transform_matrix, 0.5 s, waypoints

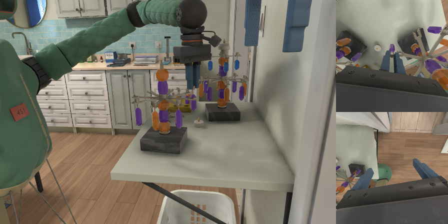R 731 -447 325, 0 0 -100, 0 -100 0, 110. L 696 -50 177, 1 0 -100, -90 -43 -1, 12. Base. Camera 552 -799 345, 8 94 -32, 99 -9 -4
right matrix: 1.000 0.001 -0.002 0.731 0.001 -1.000 0.002 -0.447 -0.002 -0.002 -1.000 0.325; gripper: 0.110
left matrix: 0.426 -0.905 0.015 0.696 -0.905 -0.426 -0.002 -0.050 0.008 -0.012 -1.000 0.177; gripper: 0.012
base: 0.000 0.000 0.000

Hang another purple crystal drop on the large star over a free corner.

right matrix: 1.000 0.001 -0.001 0.731 0.001 -1.000 0.001 -0.447 -0.001 -0.001 -1.000 0.326
left matrix: 0.434 -0.901 0.006 0.683 -0.901 -0.434 -0.004 -0.058 0.006 -0.003 -1.000 0.176; gripper: 0.010
